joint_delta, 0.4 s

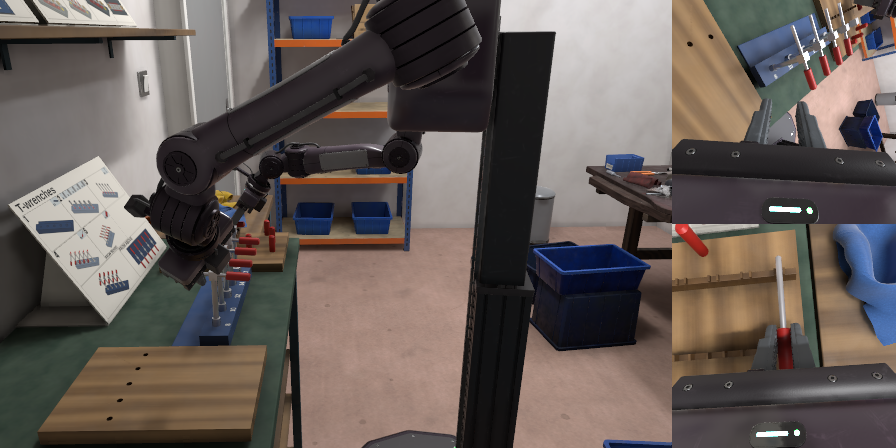R joints 5 6 7 81 -22 -49 6, 588 -256 61, 57 10 -82, 17 -99 0, 14. L joints 82 93 -110 99 -41 38 82, 397 366 217, 22 -69 -69, -40 -71 58, 27. Torso joints 916. Base. Camera 71 1086 568, 15 -93 -34, -99 -16 -1

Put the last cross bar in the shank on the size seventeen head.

R394480464685517423529486 B500500500
